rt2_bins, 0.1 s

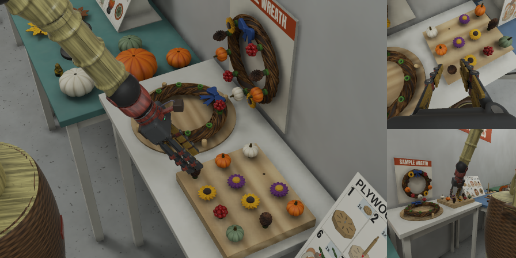R 556 81 76, 54 -12 -83, -20 -98 1, 47. Base. Camera 399 -929 1151, 12 71 -69, 98 -19 -3

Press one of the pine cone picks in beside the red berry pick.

0 128 128 121 129 128 126 163 128 128 128
